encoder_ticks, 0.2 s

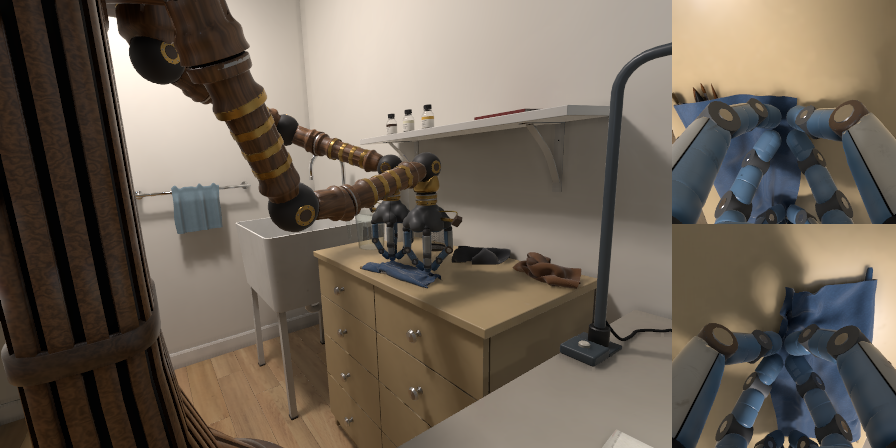R joints -42 27 39 82 -17 -103 -133, 688 -82 179, 0 0 -100, -70 71 0, 12, tips 0 -17 178, 15 0 177, 0 15 177, -14 0 177. L joints 27 70 -108 82 72 -70 -73, 686 72 181, -1 0 -100, 71 70 -1, 16, tips 0 18 179, 18 0 179, 0 -18 179, -17 0 179. Torso joints 464. Base. Camera 0 -781 494, 48 86 -18, 86 -50 -7
1574,2360,2497,2985,1849,871,531,12,0,-17,178,15,0,177,0,15,177,-14,0,177,2351,2840,816,2981,2862,1249,1213,16,0,18,179,18,0,179,0,-18,179,-17,0,179,464,0,0,2048

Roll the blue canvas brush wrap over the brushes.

1575,2356,2496,2976,1854,885,533,16,0,-18,179,18,0,178,0,17,179,-18,0,178,2348,2831,812,2970,2852,1258,1210,16,0,18,179,18,0,179,0,-18,179,-18,0,179,464,0,0,2048
